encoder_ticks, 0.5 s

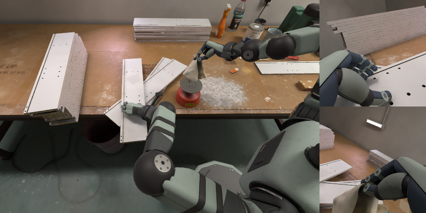R joints 170 22 40 121 44 6 34, 519 -123 1038, 48 35 -80, 84 -45 30, 0, tips 15 34 106, 21 42 105, 7 40 107, -9 36 46. L joints 115 26 59 98 57 46 36, 656 149 846, 64 -31 -70, -63 -73 -25, 43, tips 13 -11 104, 18 -67 105, 3 -67 105, -11 -68 102. Torso joints 542. Camera 271 369 1428, 40 -43 -81, -72 -69 2
3982,2302,2502,3430,2550,2116,2439,0,15,34,106,21,42,105,7,40,107,-9,36,46,3351,2343,2722,3166,2699,2576,2460,43,13,-11,104,18,-67,105,3,-67,105,-11,-68,102,542

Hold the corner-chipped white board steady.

3895,2330,2558,3477,2614,2212,2469,0,14,52,98,17,32,101,4,31,101,-9,36,47,3346,2339,2717,3163,2698,2579,2457,50,6,-5,104,18,-67,106,3,-67,105,-10,-68,102,541
